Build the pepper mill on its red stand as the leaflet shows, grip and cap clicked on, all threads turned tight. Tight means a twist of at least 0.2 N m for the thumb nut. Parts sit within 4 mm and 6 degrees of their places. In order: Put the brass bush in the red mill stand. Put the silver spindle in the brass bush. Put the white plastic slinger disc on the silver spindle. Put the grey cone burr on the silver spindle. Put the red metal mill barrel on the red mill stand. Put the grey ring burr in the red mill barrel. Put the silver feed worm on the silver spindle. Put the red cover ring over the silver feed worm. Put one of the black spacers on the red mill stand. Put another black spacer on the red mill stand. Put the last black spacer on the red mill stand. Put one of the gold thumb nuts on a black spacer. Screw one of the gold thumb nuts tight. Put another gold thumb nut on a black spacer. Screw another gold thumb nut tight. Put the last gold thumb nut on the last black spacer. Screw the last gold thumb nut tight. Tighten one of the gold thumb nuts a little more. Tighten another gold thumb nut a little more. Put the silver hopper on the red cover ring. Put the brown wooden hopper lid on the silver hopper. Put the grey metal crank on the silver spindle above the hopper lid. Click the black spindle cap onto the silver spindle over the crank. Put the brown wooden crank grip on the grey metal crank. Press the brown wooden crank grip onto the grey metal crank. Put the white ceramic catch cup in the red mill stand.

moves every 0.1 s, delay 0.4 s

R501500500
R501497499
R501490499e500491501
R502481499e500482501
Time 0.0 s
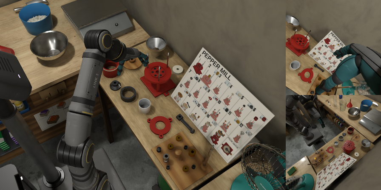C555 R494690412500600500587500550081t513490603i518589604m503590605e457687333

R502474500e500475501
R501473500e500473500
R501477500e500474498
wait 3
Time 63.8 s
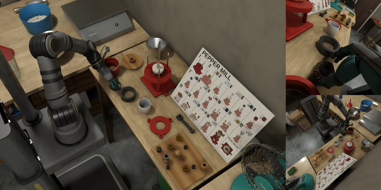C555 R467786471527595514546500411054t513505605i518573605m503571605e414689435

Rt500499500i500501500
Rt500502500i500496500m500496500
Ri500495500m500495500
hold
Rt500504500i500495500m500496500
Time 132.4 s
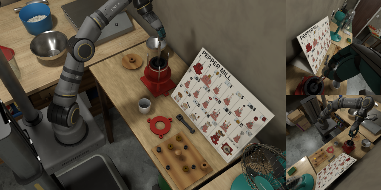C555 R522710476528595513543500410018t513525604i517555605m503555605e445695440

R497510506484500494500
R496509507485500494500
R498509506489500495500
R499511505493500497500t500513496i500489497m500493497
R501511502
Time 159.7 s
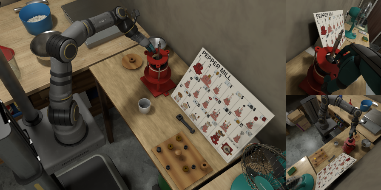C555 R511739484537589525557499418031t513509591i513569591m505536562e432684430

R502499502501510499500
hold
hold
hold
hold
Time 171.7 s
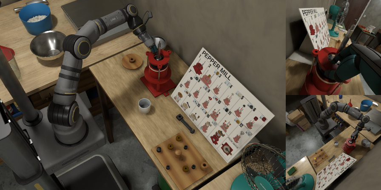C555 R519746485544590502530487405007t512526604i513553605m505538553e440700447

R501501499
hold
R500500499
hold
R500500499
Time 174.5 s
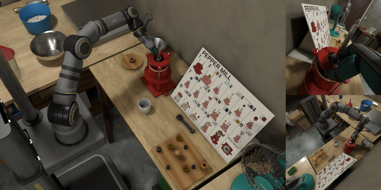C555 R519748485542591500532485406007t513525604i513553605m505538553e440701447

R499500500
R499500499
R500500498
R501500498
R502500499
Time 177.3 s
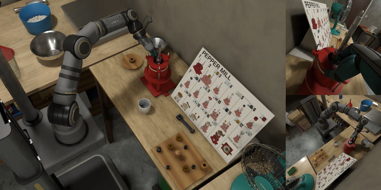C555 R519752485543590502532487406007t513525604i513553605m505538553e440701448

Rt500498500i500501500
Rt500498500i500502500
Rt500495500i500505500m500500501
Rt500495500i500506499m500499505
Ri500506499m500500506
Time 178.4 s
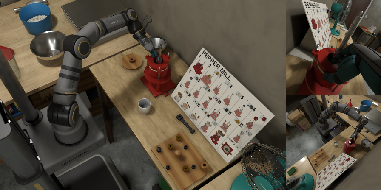C555 R519752485543590502532487406019t513518604i513561605m505537558e440701448

R500467498500499501500
R498461495500498503500i500499500
R487469481500497507500
R477485464500497511500i500499500
R473503448500497512500i500499500
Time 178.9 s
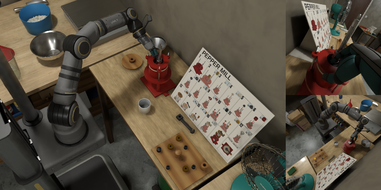C555 R519749485543590502532487406020t513518604i513563606m505537562e440700447

R477516440500497512500
R486524436500498511500
R494528434500499511500
R502530433499500510500
R508530434499500509500
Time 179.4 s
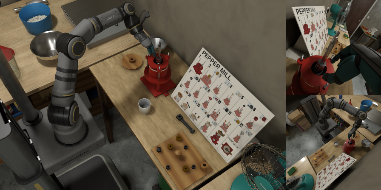C555 R514739478536593503536489407019t513517604i513562606m505537562e436690437

R514530435499500508500
R518529436499500507500
R522529436499501507500
R525529437499501506500
R529528438500501506500
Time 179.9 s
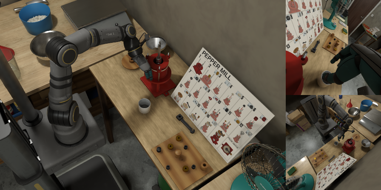C555 R510750452522598503539494408019t513517604i513561606m505537562e434680421

R531528440500501505500
R534527441500501505500
R536526442499501504500
R538525442499501504500
R540525444499501504500
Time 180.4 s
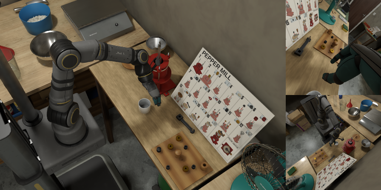C555 R519763424511599502539498408019t513517604i513561606m505537562e438680418

R540524447499502503500
R539523451500502503500
R536520457500502502500
R531517465500502502500
R520511478
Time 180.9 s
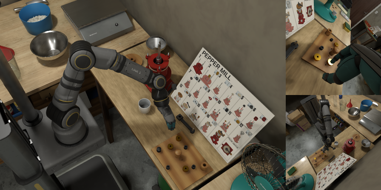C555 R533774400504600501537499407019t513517604i513561606m505537562e452686422

R511505489
hold
hold
hold
hold
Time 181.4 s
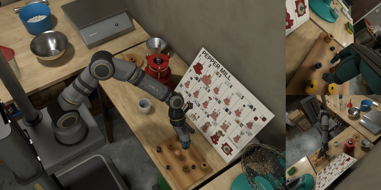C555 R547782384500600500534501406019t513517604i513561606m505537562e468696419

hold
R500500501
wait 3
R503509502
R505517503
R507522504
R507521503
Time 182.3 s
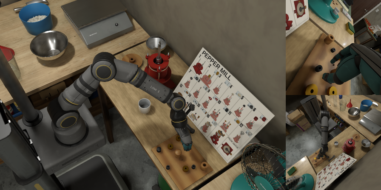C555 R548782383500600500534500406019t513517604i513561606m505537562e469697419

R505514502
hold
hold
hold
hold
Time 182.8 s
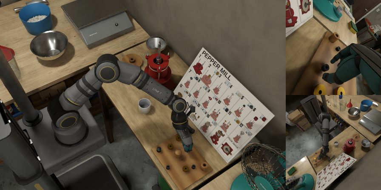C555 R550788384500600500534500406019t513517604i513561606m505537562e472701420

hold
Rt500504501i500494500
hold
Rt500504500i500494500
Rt500506500i500493500
Rt500506500i500493500
R500501501t500505500i501492500
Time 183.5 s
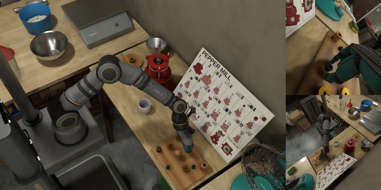C555 R550790384500600500534500406017t513519605i513559606m505537562e473702420

Rt500505499i501492499
Rt500506499i501493499
Rt500505499i501493498
Rt501508497i502490496m500500498
Rt501512496i502486495m500500497
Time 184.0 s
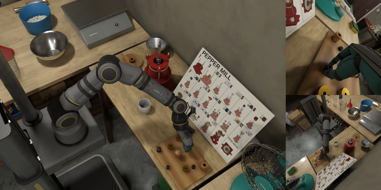C555 R550790384500600500534500406006t513526605i513552606m505537562e473702421

R500501500
R500496500i502488496m500500497
R499487501
R496476506502499501500m500500497
R492468514503498502500
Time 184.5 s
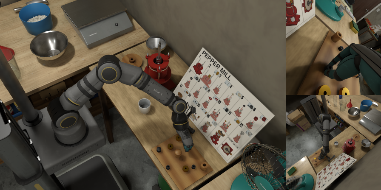C555 R550790385500600500534500406004t513527604i513549606m505537560e473702421

R486463524504498502500
R481459534504498502500m500500498
R477457541504498501500
R475457546503499501500
R474459550502499501500t502512497m500500498
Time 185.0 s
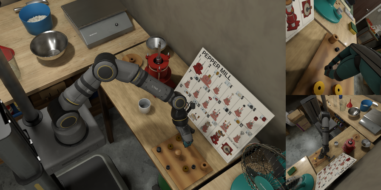C555 R549782387499600502536503407004t512527604i513549606m506537557e470698420

R474461552502499502500
R474463554
R475464554
R475465556
R475466557
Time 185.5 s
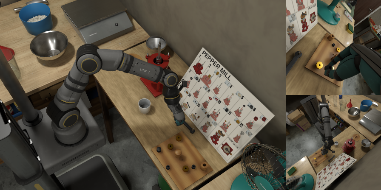C555 R539765405498600507538507408004t513527605i513549606m506537554e456688420

R476468558
R477469559
R477472561
R477473561
R478476562
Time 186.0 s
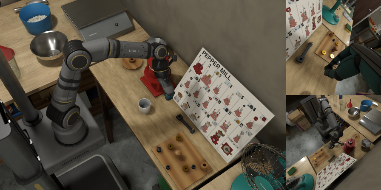C555 R529752425497600508538508408004t513527605i513549606m506537553e446683420

R479477563499501500500
R479481564498501500500
R480484564498501499500
R482490562497501499500
R485497557496502499500
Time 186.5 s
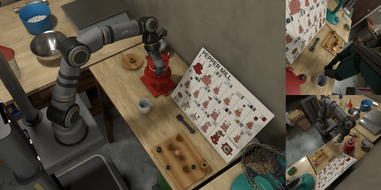C555 R519739452497600507538508408004t513527605i513549606m506537553e444685425

R488507545496502499500
R492517529496502499500
R496519515
hold
R501506501
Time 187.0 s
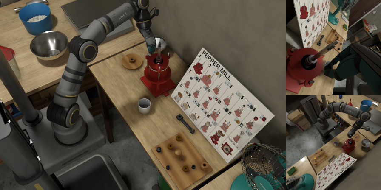C555 R511734477499600503536503407004t513527605i513549606m506537553e447696440

R501502499
hold
hold
R500500499
R500501499
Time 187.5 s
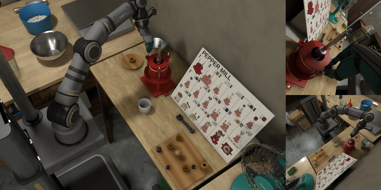C555 R509740483500600500535500406004t513527605i513549606m506537553e449703446

R500503499
R500505499
R500506499
R500507499
R501508499
R501508499
hold
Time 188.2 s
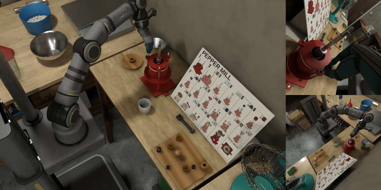C555 R509741483500600500535500406004t513527605i513549606m506537553e449703446

hold
R501501500
Rt503512496i502489496m500501499
hold
hold
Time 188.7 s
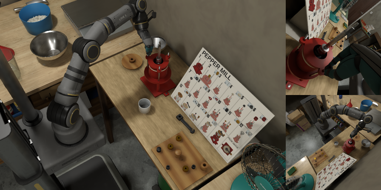C555 R509744483500600500535500406004t513527605i513549606m506537553e448702446

R501504500
R501509499
R501512499
R501511499
R501507500
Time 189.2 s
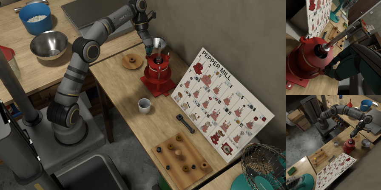C555 R509744483500600500535500406004t513528604i513550606m506538553e448702446

hold
hold
hold
R501501500
R501499500
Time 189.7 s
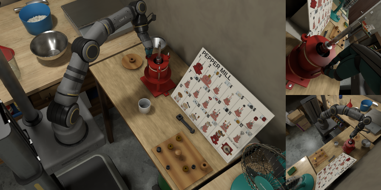C555 R509747483500600500535500406004t513527604i513550606m506538553e448702446

hold
R501501499
hold
R502502500
R501502501
hold
R500502500
hold
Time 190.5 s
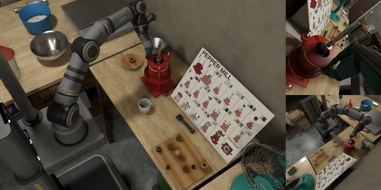C555 R509747483500600500535500406004t514527604i513550606m506538553e448702446

hold
R501503500
hold
hold
R501501500499501500500
R501499500499501499500
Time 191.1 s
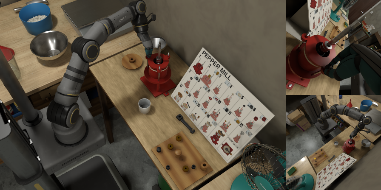C555 R509747483500600500535500406004t514528604i513550606m506538553e448702446

R501500500499500499500
R501501500
hold
R500502501
R500502500
R500502499
hold
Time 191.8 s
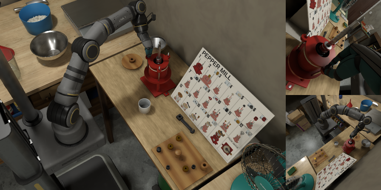C555 R509747483501600499534499406004t514528604i513550606m506538553e448702446

R502502499
hold
R501502500
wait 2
R501501500
R501499500
R500500500
R500501500
hold
R500502499
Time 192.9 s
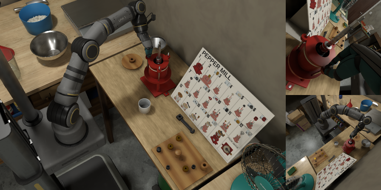C555 R509747483501600499534499406004t514528604i513550606m506538553e447702446

R501502498
R502502498
R502501499t500511497i502487496
R502500500
R501500500
R500501500
hold
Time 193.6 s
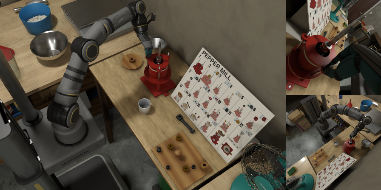C555 R509748483501600499534499406004t514528604i513550606m506538553e447702446

hold
hold
hold
hold
R501500499
